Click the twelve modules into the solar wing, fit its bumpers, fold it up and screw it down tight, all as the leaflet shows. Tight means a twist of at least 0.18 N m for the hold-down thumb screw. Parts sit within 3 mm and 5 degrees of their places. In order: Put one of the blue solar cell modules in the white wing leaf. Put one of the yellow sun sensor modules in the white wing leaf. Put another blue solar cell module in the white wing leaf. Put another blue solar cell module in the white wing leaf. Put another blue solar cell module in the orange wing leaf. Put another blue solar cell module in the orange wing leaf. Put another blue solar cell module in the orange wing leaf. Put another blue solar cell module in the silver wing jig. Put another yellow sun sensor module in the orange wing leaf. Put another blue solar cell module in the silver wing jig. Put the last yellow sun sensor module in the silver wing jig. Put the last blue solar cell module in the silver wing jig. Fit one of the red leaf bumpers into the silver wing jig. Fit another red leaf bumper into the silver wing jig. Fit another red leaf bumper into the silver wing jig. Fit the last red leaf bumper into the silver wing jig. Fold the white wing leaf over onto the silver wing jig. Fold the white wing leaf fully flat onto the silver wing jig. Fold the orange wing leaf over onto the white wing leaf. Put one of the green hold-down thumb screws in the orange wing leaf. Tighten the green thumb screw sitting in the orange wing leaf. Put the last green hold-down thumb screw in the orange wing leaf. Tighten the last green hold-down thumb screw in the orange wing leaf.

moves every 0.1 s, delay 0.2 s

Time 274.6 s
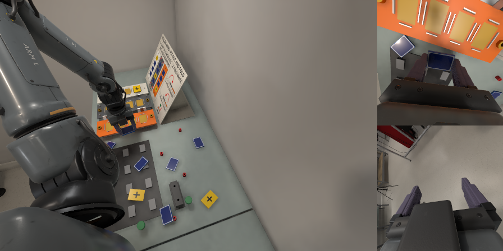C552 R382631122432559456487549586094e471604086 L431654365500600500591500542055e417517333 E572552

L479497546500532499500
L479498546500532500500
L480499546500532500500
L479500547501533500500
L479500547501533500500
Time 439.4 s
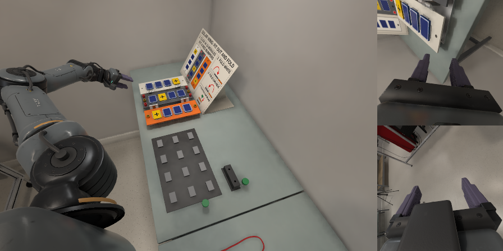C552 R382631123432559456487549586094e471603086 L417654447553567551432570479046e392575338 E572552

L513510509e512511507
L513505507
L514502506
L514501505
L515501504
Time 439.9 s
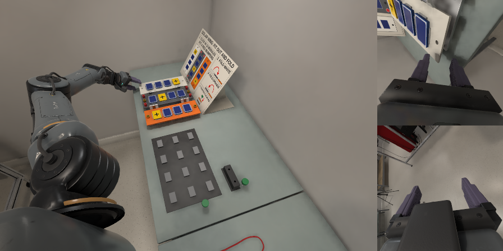C552 R382631122432559456487549586094e471604086 L425662453553567552432570479046e399585344 E572552

L513501504
L508501503
L502499501
L500495500502502502500
L501491499504505504500
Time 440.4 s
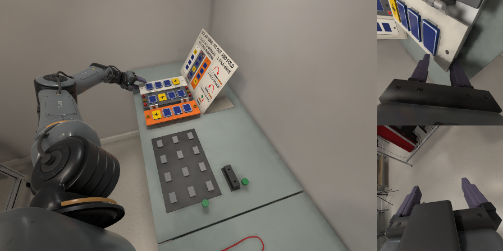C552 R382631123432559456487549586094e471604086 L432662456553567552432570479046e402586347 E572552

L502487498505507505500
L502483497507509507500
L502481495508511508500
L503480492509512508500
L504480490510512508500
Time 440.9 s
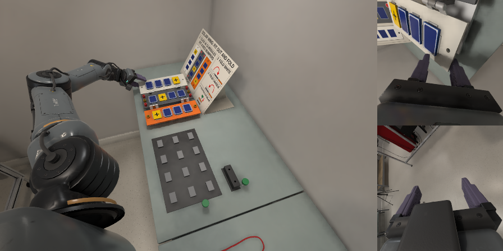C552 R382631123432559456487549586094e471603086 L432657455552567552425565491046e400581345 E572552

L504480488510513509500e489477490
L505482486509513509500e489475490
L505484485509512509500
L505486483509512509500
L506488482509513509500
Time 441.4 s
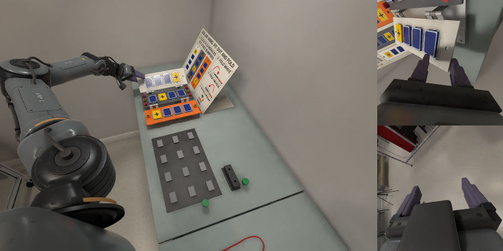C552 R382631122432559456487549586094e471603086 L433647450552567553416552517046e394569340 E572552

L505491482509513508500
L505493483509513508500
L505495483509512509500
L505496483509512509495
L504497485509513509500
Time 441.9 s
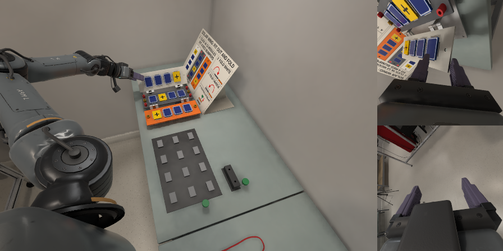C552 R382631123432559456487549586094e471603086 L434640440552567552416529546046e389560334 E572552

L503499487509513509491
L503499488509512509500
L503500489509512509500
L500501492509512509500
L498501494509512509495
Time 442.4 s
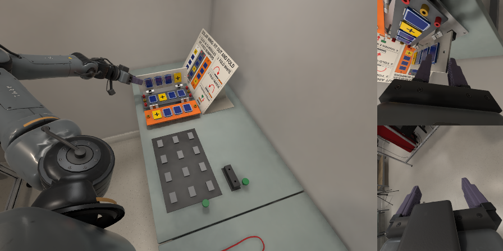C552 R382631123432559456487549586094e471603086 L436638432552567552426505567037e387553330 E572552

L498500495509512509500
L499500495509512509495
L500501494510512509500
L501501494510512509500
L501501495509512509500
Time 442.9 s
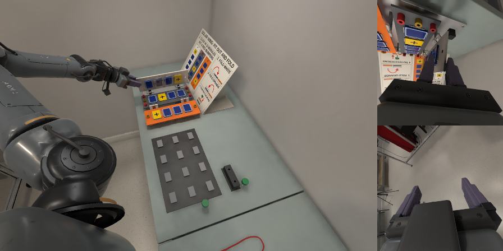C552 R382631123432559456487549586094e471603086 L436638429553567552445480581027e388548329 E572552

L502501495509512509500
L503501494509512509500
L503502494509511509500
L503502494510512509500
L503502494509512509500
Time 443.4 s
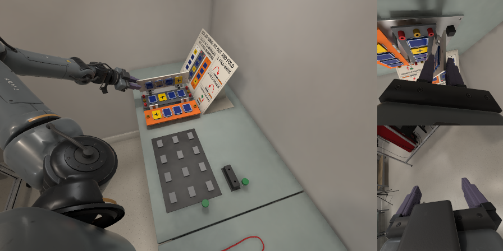C552 R382631123432559456487549586094e471603086 L437639425553567552470457585027e390544329 E572552

L502502494509511509500
L502503494509512509500
L502503494509512510500
L503503494510512509500
L503504494510512509500e508494505
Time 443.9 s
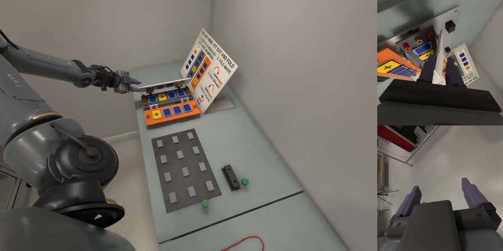C552 R382631123432559456487549586094e471603086 L438640422553567552495441581028e392541330 E572552

L503506492509512509500e508495505
L503507492509512509500
L503508492510512509500
L503509492510512509500
L503510492509511509500
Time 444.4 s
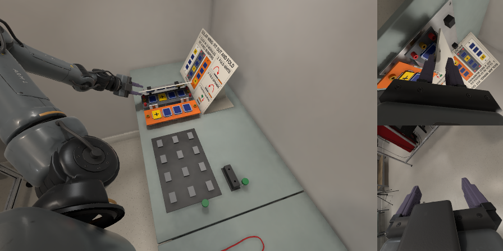C552 R382631123432559456487549586094e471603086 L439643418553567552527429565028e396538332 E571552

L503511493509511509500
L503512493509512509500
L503513493509512509500
L502513494509511509500
L502513495508510508500
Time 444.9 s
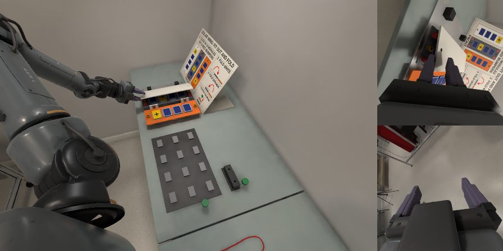C552 R382631122432559456487549586094e471603086 L441649414553567552552426543028e399539336 E572552

L501512497507509507500
L496508497505506504500
L490504496502503502500
L487501496
L486500496500500500500
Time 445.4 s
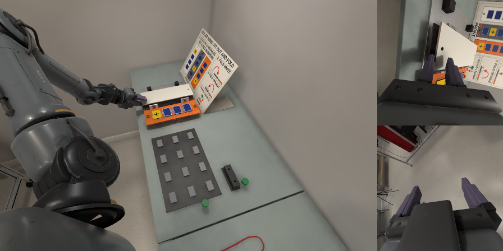C552 R382631122432559456487549586094e471603086 L442655411553567552567430523028e401542340 E572552

L491500497
hold
L500500500
hold
L500500499500500500518
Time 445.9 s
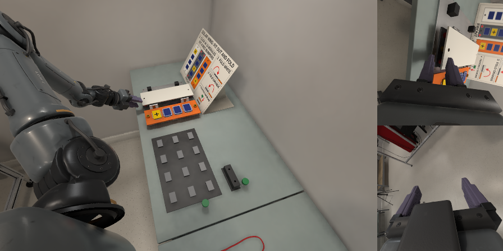C552 R382631122432559456487549586094e471603086 L436656409553567552568430521027e400542339 E572552

L502502491
L505503482
L507505472
L509507466
L510508463
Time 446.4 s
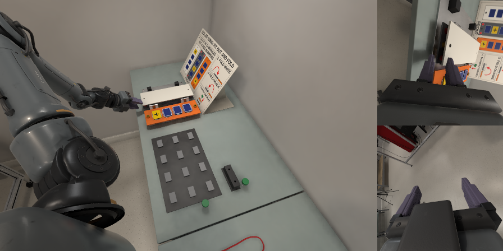C552 R382631123432559456487549586094e471603086 L437656406553567552568430521028e400541338 E572552

L510507463
L510506467
L510505474
L512504485500500500500
L515503495
